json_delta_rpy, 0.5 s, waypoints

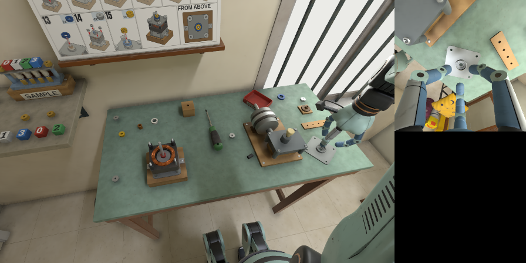R 291 -300 67, -1 1 -100, 33 -94 -1, 40, tips 0 -28 147, 24 14 147, -24 14 146. Base. Camera 54 195 571, 57 -12 -81, -20 -98 0

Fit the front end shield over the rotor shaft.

{"arm": {"position": {"x": -1.7, "y": -2.7, "z": -46.9}, "rotation": {"roll": -0.5, "pitch": 0.0, "yaw": 0.0}, "thumb": {"thumb_x": 0.0, "thumb_y": -0.1, "thumb_z": 0.0}, "index": {"index_x": 0.1, "index_y": 0.1, "index_z": 0.0}, "middle": {"middle_x": 0.4, "middle_y": 0.3, "middle_z": 0.3}}}
